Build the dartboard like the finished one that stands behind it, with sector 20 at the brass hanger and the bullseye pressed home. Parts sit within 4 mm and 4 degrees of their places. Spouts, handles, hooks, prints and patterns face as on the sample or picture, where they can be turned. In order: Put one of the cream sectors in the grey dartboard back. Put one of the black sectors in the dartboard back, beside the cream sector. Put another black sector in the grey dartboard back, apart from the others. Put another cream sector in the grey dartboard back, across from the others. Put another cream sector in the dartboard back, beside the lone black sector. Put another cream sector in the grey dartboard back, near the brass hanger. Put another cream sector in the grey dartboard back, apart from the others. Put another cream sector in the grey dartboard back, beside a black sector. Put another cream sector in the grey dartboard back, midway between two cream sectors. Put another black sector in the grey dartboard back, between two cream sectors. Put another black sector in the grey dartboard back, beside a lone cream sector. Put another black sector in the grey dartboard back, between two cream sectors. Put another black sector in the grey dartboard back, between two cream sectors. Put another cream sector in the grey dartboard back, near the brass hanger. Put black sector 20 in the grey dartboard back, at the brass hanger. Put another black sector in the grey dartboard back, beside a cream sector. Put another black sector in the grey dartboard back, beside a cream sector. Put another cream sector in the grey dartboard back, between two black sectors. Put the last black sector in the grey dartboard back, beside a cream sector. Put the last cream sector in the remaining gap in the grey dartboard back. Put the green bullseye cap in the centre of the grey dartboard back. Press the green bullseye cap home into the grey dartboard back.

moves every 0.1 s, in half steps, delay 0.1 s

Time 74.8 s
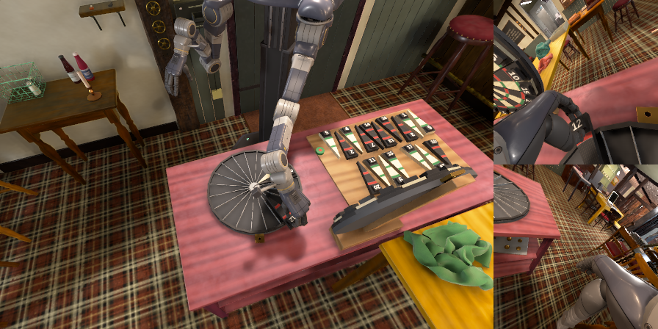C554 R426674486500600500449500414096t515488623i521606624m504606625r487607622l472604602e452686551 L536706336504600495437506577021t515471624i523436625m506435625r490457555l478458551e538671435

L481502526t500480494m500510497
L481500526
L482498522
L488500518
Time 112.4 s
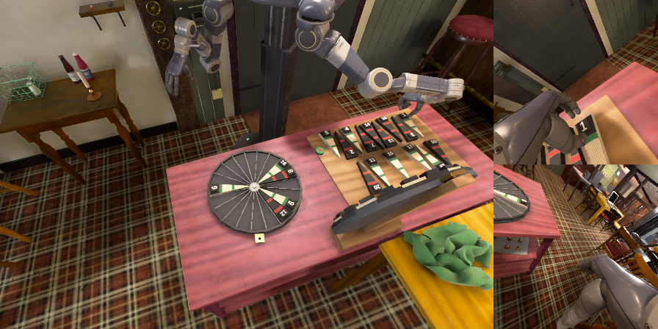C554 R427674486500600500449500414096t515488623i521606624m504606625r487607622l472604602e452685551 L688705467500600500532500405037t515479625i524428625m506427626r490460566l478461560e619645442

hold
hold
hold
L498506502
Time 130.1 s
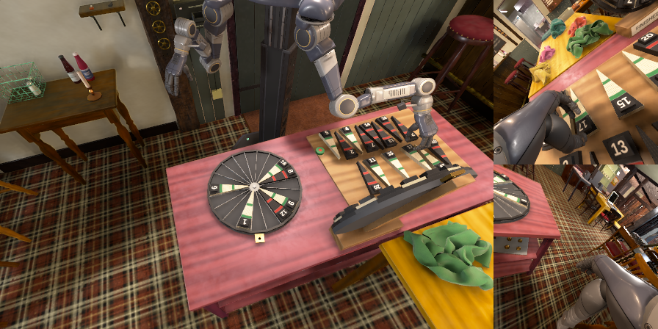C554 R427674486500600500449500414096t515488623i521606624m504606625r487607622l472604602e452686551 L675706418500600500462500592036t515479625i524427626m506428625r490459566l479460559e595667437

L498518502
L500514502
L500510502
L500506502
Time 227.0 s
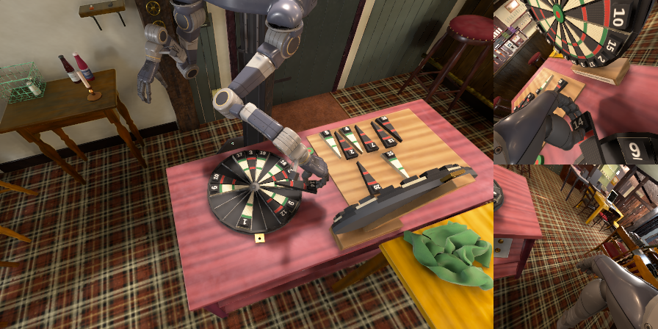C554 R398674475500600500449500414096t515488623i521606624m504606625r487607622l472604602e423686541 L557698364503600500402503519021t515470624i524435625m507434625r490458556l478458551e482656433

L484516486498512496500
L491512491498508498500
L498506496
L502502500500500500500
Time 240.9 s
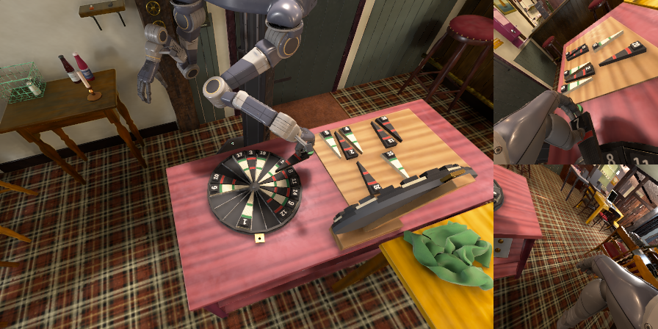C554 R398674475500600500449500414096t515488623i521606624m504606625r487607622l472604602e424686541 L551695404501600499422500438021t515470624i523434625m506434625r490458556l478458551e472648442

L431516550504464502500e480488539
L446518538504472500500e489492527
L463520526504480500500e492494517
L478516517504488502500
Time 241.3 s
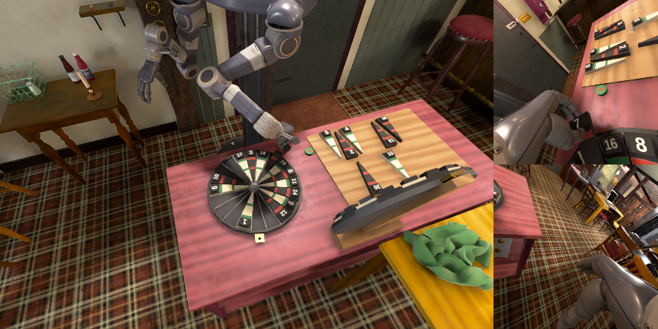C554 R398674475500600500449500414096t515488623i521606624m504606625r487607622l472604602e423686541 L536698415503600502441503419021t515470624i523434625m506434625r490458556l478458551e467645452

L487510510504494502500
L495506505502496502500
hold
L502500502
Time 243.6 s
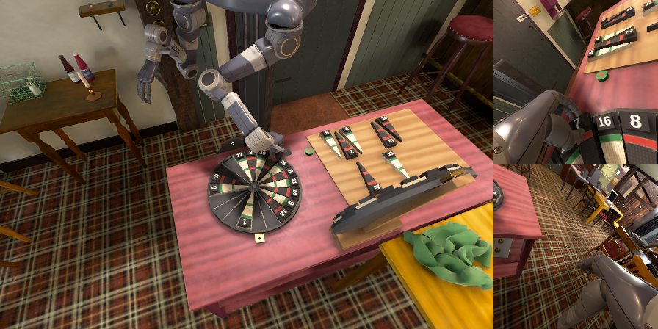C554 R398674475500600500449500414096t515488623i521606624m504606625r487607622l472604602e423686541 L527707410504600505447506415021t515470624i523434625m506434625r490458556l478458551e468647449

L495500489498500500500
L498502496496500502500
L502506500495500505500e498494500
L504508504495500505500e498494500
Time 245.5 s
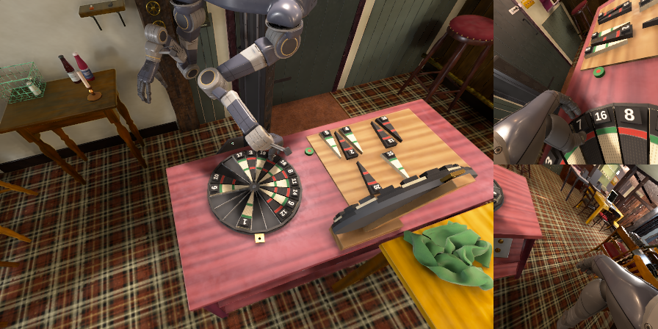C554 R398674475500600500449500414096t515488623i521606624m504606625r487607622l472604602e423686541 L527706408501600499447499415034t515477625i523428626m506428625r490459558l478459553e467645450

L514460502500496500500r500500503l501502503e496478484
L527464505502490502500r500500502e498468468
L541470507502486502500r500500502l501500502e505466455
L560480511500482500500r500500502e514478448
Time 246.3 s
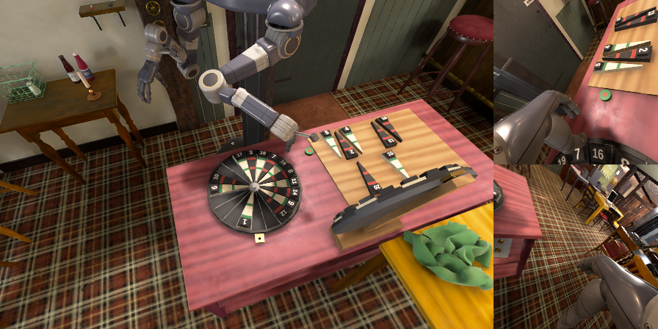C554 R398674475500600500449500414096t515488623i521606624m504606625r487607622l472604602e423686541 L547695413500600500469500405036t515479625i523428626m506428625r490460565l479462559e476638428

L591500542500468498500
L588500548500468498500e573510435
L585500555500468500500e581506436
L580502561500468500500e586510446
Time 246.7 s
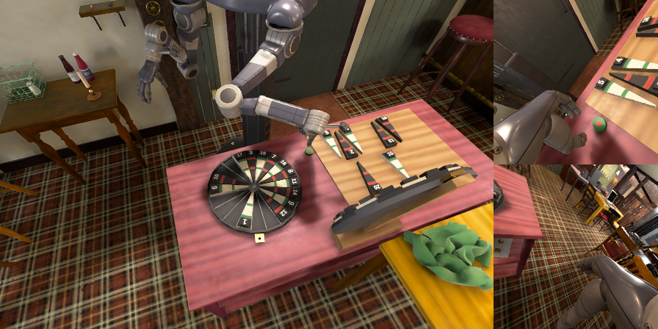C554 R398674475500600500449500414096t515488623i521606624m504606625r487607622l472604602e424686541 L565695421500600500492500400036t515479625i523428626m506428625r490460566l478461559e488641416

L576506564500470498500e587514456
L565514559500474498500e585518468
L554522552500478500500e578516477
L543526543500482500500
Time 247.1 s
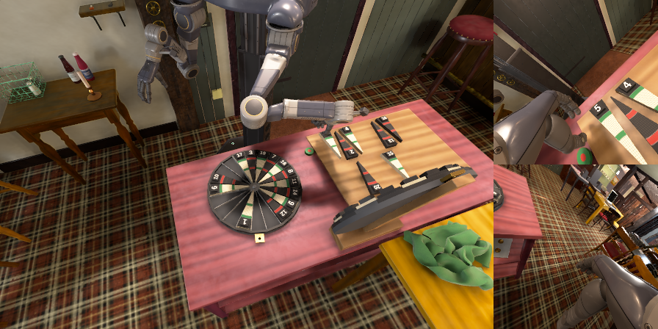C554 R399674475500600500449500414096t515488623i521606624m504606625r487607622l472604602e423686541 L582697434500600500515500401036t515479625i523428626m506428625r490460566l478461559e507644405

L532528535500486500500
L521526522500490498500
L512520513
L505510507500498500500
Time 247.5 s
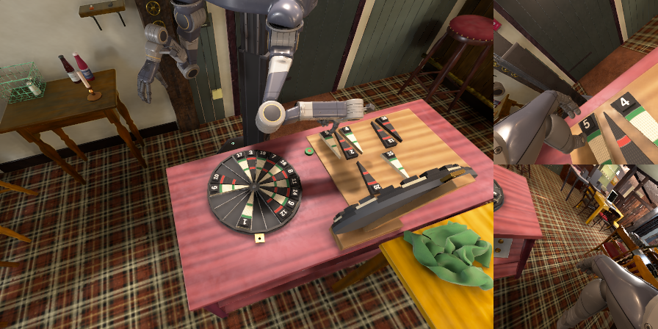C554 R399674475500600500449500414096t515488623i521606624m504606625r487607622l472604602e423686541 L590703441500600500526500404036t515479625i523428626m506428625r490460566l478461559e520648403

L502502504
hold
hold
L500500502
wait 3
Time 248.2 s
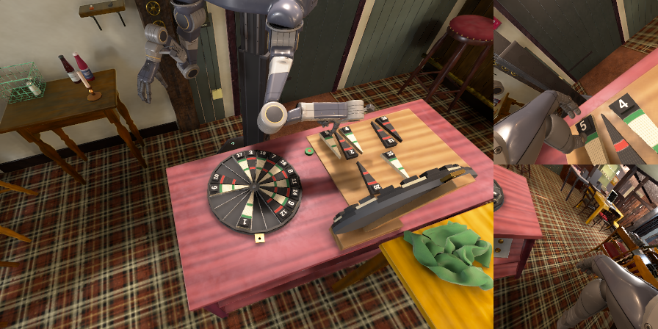C554 R399674475500600500449500414096t515488623i521606624m504606625r487607622l472604602e423686541 L590704442500600500527500404036t515479625i523428626m506428625r490460566l478461559e520648403

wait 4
L498506502
L500512502
L500518502
L500520504
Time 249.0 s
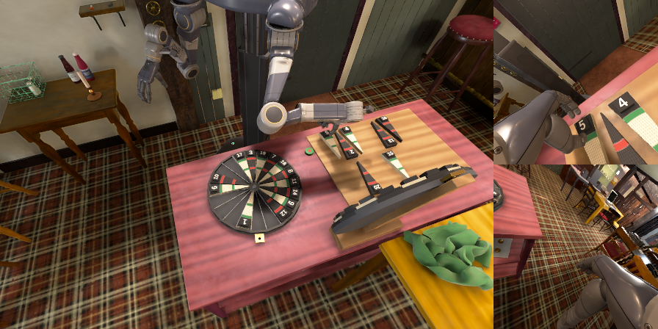C554 R399674475500600500449500414096t515488623i521606624m504606625r487607622l472604602e423686541 L590707442500600500527500404036t515479625i523428626m506428625r490460566l478461559e520649404

L500516502
L500512502
L500508502
hold
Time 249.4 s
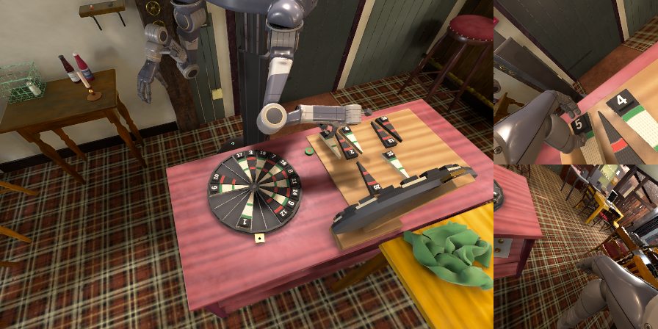C554 R399674475500600500449500414096t515488623i521606624m504606625r487607622l472604602e423686541 L590710442500600500527500404036t515479625i523428626m506428625r490460566l478461559e520650404

hold
L500500502
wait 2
Lt500495500i500505500m500504500
Lt500494500i500506500
Li500506500m500504501
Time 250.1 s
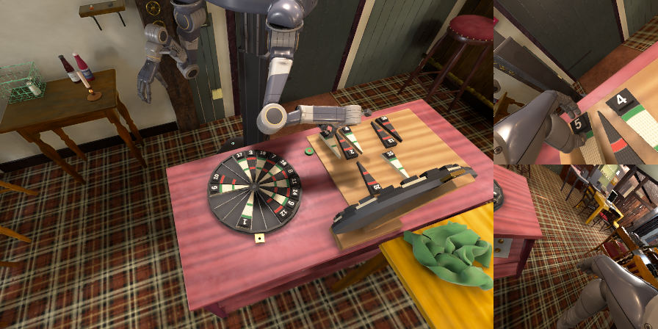C554 R399674475500600500449500414096t515488623i521606624m504606625r487607622l472604602e423686541 L590710442500600500527500404030t515476625i524432626m506430625r490460566l478461559e520651405

Lt500495500i500506500m500504501
Lt500495500i500506500m500505500
Lt500500499i500501500m500506500
Lt500495499i500504499m500503499
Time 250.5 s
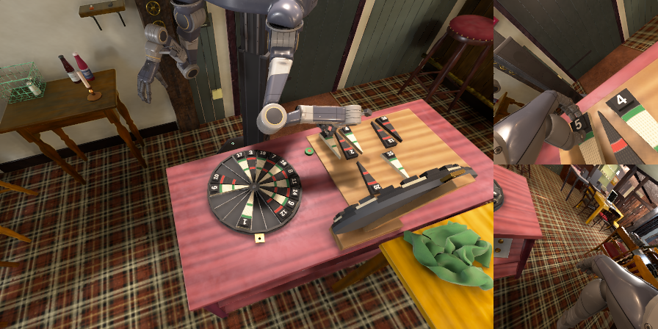C554 R399674475500600500449500414096t515488623i521606624m504606625r487607622l472604602e423686541 L590710442500600500527500404024t515473625i524435626m506434626r490460566l478461559e520650405

Lt501486496i499508497m500505497r500499498l501500498
Lt502477493i498511496m500508496r500500497
Lt503475492i498512496m499510496l501500497
L500498502r500500497
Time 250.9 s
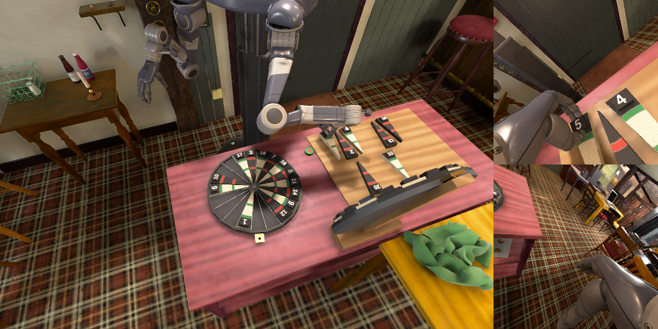C554 R399674475500600500449500414096t515488623i521606624m504606625r487607622l472604602e423686541 L590710442500600500527500404021t515472624i524436625m507436625r490460563l479461557e520650405

L500494502r500500497l501500498
L500486502l500500498
L500478502r500500497l500500498e499486492
L500470500e499482492
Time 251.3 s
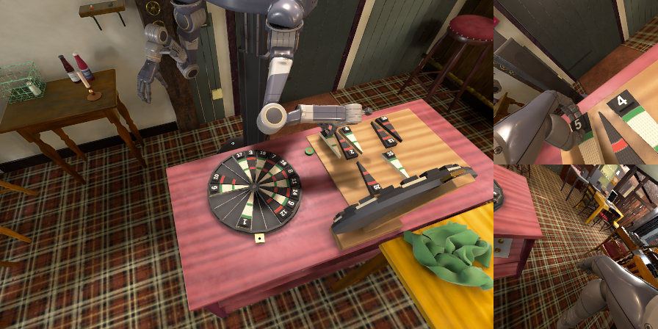C554 R399674475500600500449500414096t515488623i521606624m504606625r487607622l472604602e423686541 L590708442500600500527500404021t515472624i524436625m506436625r490460561l479461555e520650404

L498462496500502500500r500499497l500499498e493482493
L495458493500506500500
L490460483500514500500
L483466474500522500500r499499499l500499498
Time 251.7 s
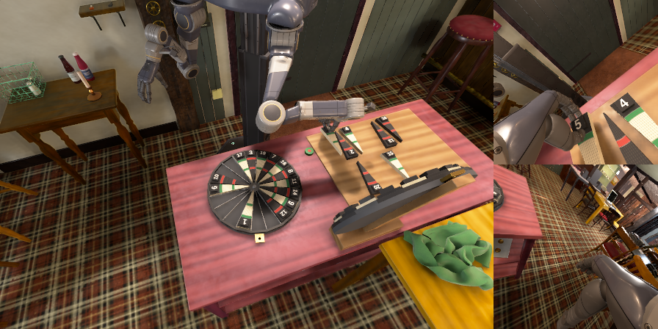C554 R399674475500600500449500414096t515488623i521606624m504606625r487607622l472604602e423686541 L589700440500600500523500403021t515472624i524436625m506436625r490459558l479460553e519646403

L477476462500530500500
L472482453500538500500
L467490441500546500500r500499499l500499499e423494529
L462496434500550500500e420494538
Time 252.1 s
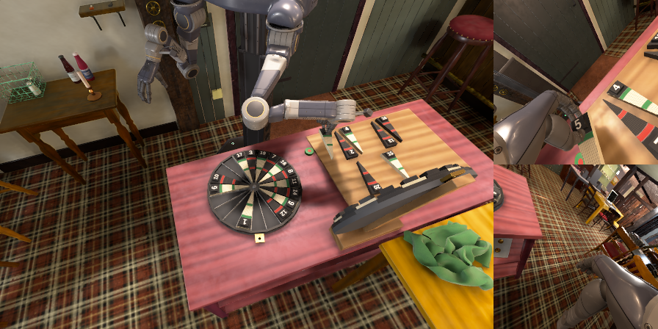C554 R399674475500600500449500414096t515488623i521606624m504606625r487607622l472604602e423686541 L583695429500600500493500400021t515472624i524436625m506436625r490458557l478459551e502644408

L460498432500552500500e425498545
L462500432500554500500e433500546
L462500432498554500500
L462500432498552500500
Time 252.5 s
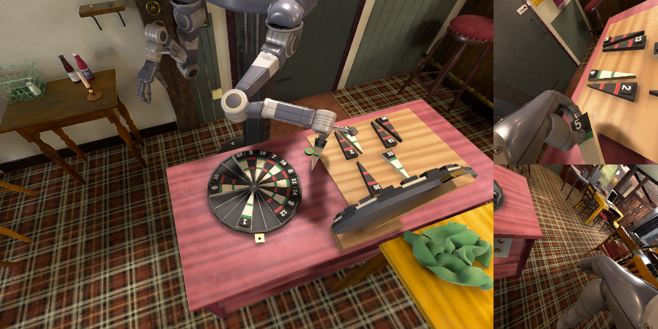C554 R398674475500600500449500414096t515488623i521606624m504606625r487607622l472604602e423686541 L575695415500600500458500409021t515472624i524436625m506436625r490458556l478458551e490644415

L462498432500552500500
L462500432500554500500e464500538
L462500432498554500500e468496536
L462498432498552502500e474500533
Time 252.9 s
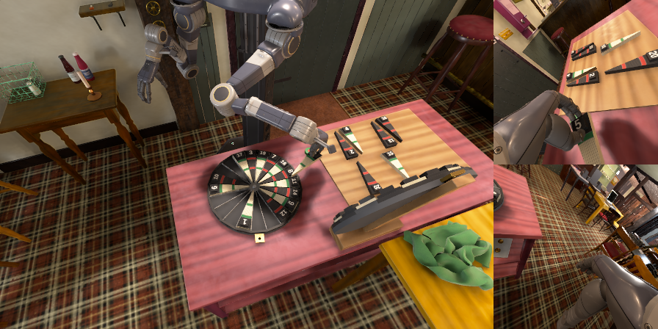C554 R398674475500600500449500414096t515488623i521606624m504606625r487607622l472604602e423686541 L564695397500600500421500438021t515472624i524436625m506436625r490458556l478458551e479645427

L462498430500552500500e481504528
L462500430500552500500e483504526
L462500432498552500500e486502522
L462500432498554500500e488498518
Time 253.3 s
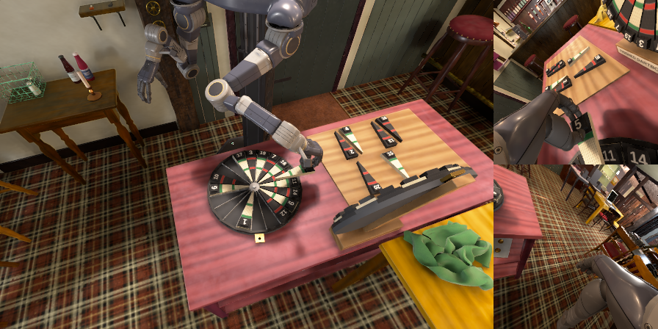C554 R398674475500600500449500414096t515488623i521606624m504606625r487607622l472604602e423686541 L555695382500600500403500475021t515472624i524436625m506436625r490458556l478458551e475646433

L462500432500554500500
L462498432500552500500
L462498432498552500500
L462498432498554500500e498494498
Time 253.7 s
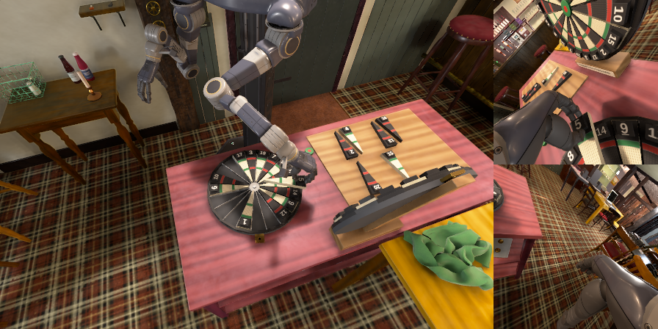C554 R398674475500600500449500414096t515488623i521606624m504606625r487607622l472604602e423686541 L546694366500600500401500516021t515472624i524436625m506436625r490458556l478458551e474646435

L462500432500554500500
L462500432500552500500
L462498432498552502500
L462498432498552502500e508486479
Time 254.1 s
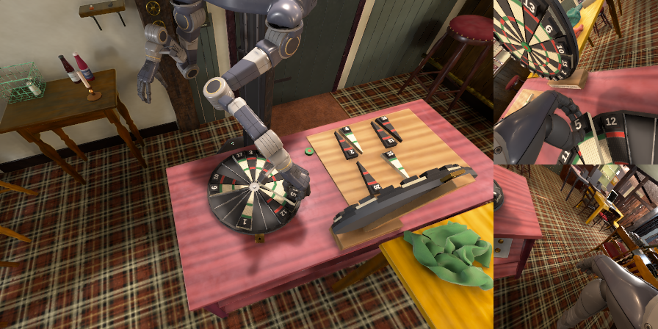C554 R398674475500600500449500414096t515488623i521606624m504606625r487607622l472604602e423686541 L538695352500600501413500550021t515472624i524436625m506436625r490458556l478458551e474645434

L462500432498552500500e509484475
L464504434498552500500e515488472
L467510439498548498500e517494474
L472514447496542498500
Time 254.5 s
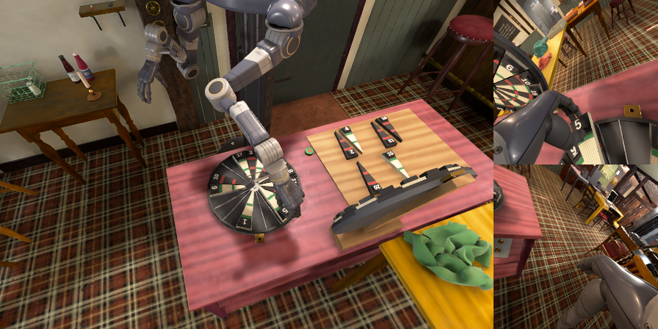C554 R398674475500600500449500414096t515488623i521606624m504606625r487607622l472604602e423686541 L529695337501600500440500580021t515472624i524436625m506436625r490458556l478458551e477642428

L477516460494532499500
L485516472494524499500
L490516481496516498500
L495514491498510500500
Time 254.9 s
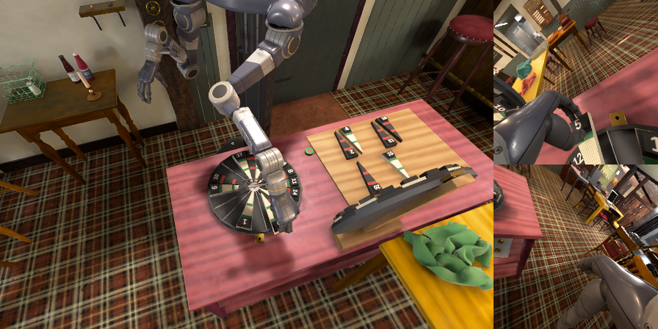C554 R398674475500600500449500414096t515488623i521606624m504606625r487607622l472604602e423686541 L524700328502600496461504592021t515472624i524436625m506436625r490458556l478458551e481643424

L498506496498504500500
L500502500
hold
hold
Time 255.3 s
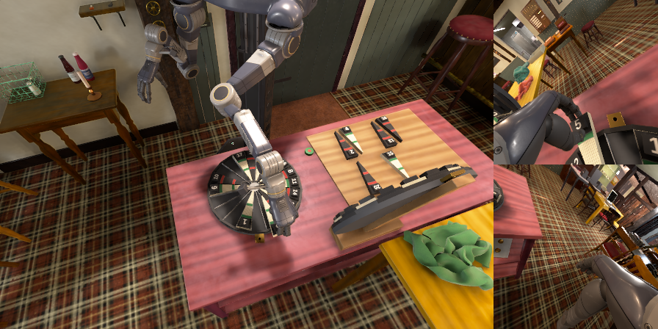C554 R398674475500600500449500414096t515488623i521606624m504606625r487607622l472604602e423686541 L523701327502600495463505593021t515472624i524436625m506436625r490458556l478458551e481644424

hold
L502504500
L502512500498500502500
L500518502
L501520506498498500500
L498516514
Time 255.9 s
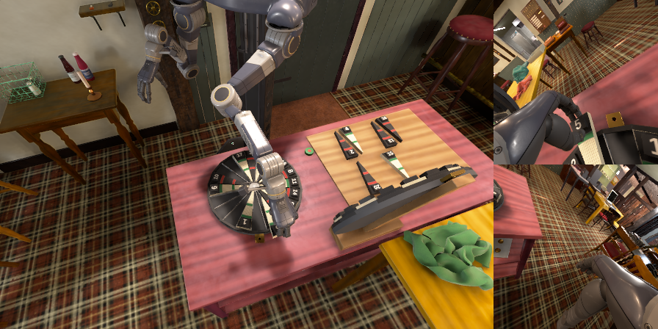C554 R398674475500600500449500414096t515488623i521606624m504606625r487607622l472604602e423686541 L523704327501600494463506593021t515472624i524436625m506436625r490458556l478458551e482646425

L492510521500500500500i498513496m500509497r500499500e490504515
L491506527e484500520
L490502531
L490502531
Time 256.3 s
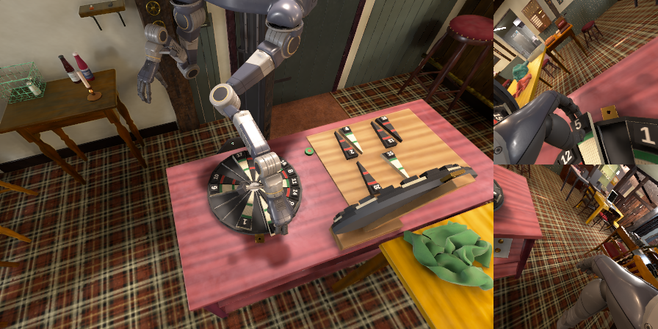C554 R398674475500600500449500414096t515488623i521606624m504606625r487607622l472604602e424686541 L522706331501600494462506592021t515472624i523436626m506436625r490457556l478458551e479647429

L491500527
L492500521
L496500515
L499502508504500502500
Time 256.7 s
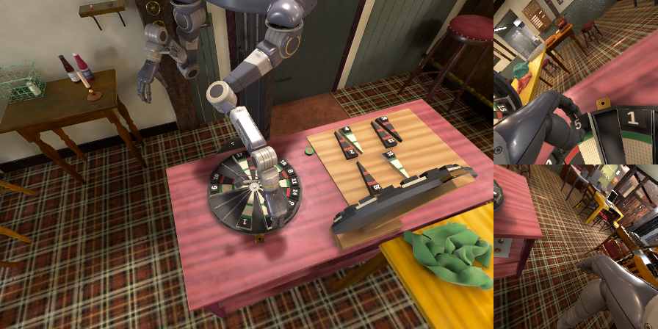C554 R398674475500600500449500414096t515488623i521606624m504606625r487607622l472604602e424686541 L519707337501600494462506592021t515472624i523436626m506436625r490457556l478458550e476648434

L502506502506500503500
L502508498506500503500
L502508498506500501500
L504506500504500502500
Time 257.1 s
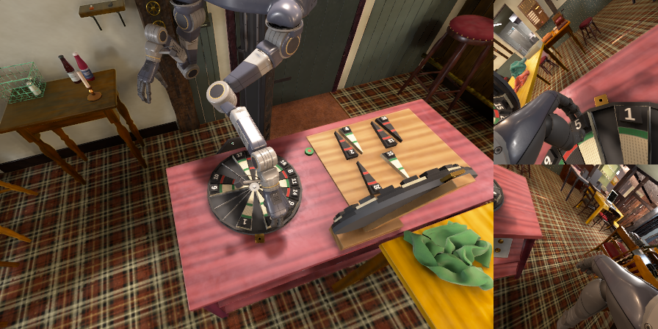C554 R398674475500600500449500414096t515488623i521606624m504606625r487607622l472604602e424686541 L519708337500600498462502593021t515472624i523436626m506436625r490457556l478458550e477647432

L502504500
hold
hold
L502498502t502482495i499510497m500507498
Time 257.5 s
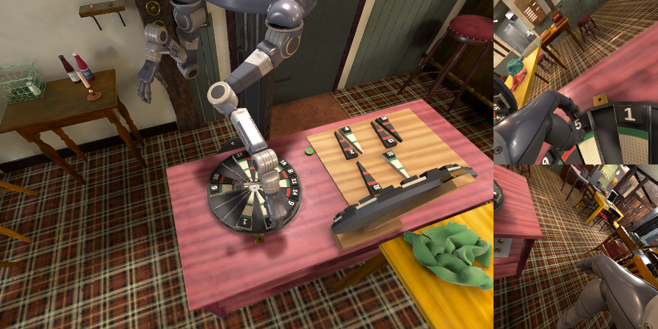C554 R398674475500600500449500414096t515488623i521606624m504606625r487607622l472604602e424686541 L519709337499600500462500593021t515472624i523436626m506436625r490457556l478458550e478647431

Lt501494498i500503499m500502499
L502496502t500501500i500499500m500499500
L502494502t500502500i500498500m500498500
L500490502t500503500i499497500m500497500
L500486502t500504500i500496500m500496500
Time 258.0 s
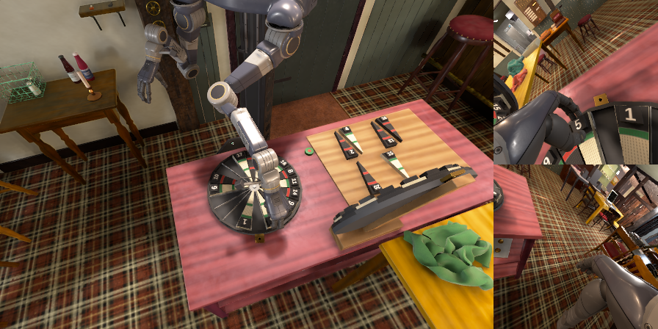C554 R398674475500600500449500414096t515488623i521606624m504606625r487607622l472604602e424686541 L519708337499600500462500593026t515474624i524434626m506433626r490457556l478458550e478647431

L502478502t500506500i500493500m500494500r500502503l500502504
L502470502t500504500i500495500r500503504l500501503
L506462503t500502500r500502506l501502506e493478493
L515458504l501501502e493476493
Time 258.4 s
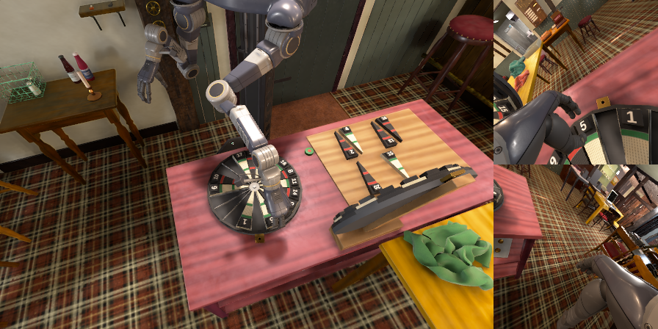C554 R398674475500600500449500414096t515488623i521606624m504606625r487607622l472604602e424686541 L520702337499600500462500593037t515479624i523428626m506428626r490460560l478460554e476644430

L527462509500502500500r500500502l501502503e499482490
L540470513r500500502l501501503e503490490
L559480519500502498500r500500502e510498485
L571488524r500500502e516498478
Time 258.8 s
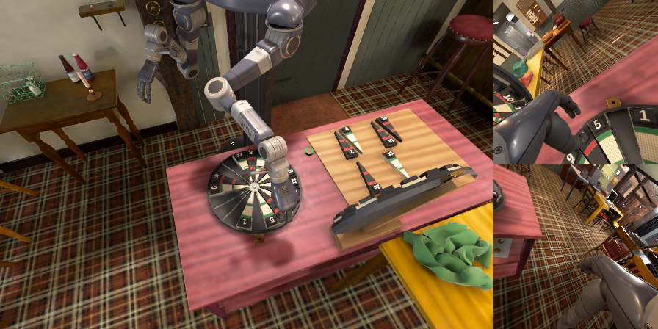C554 R398674475500600500449500414096t515488623i521606624m504606625r487607622l472604602e424686541 L527696339500600500463500593037t515479624i523428626m506427626r490460563l479461558e476641429

L584496529500502500500r500500502l500500501
L594498529500504502500r500500502
L598500531500504500500
L598500533500504500500
